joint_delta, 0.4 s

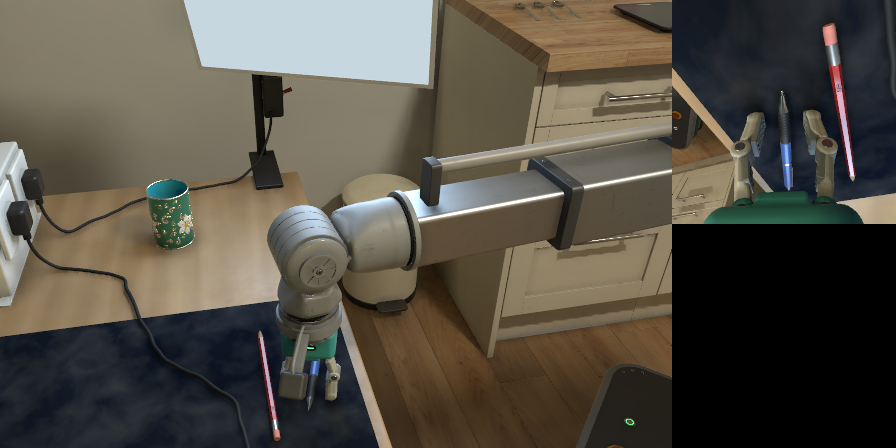R joints -52 152 152 0 -90 114, 533 616 774, 0 0 -100, 88 48 0, 33. Torso joints 470. Camera 226 1038 1329, 46 -71 -54, -84 -55 0

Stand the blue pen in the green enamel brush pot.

R500500500500500500467
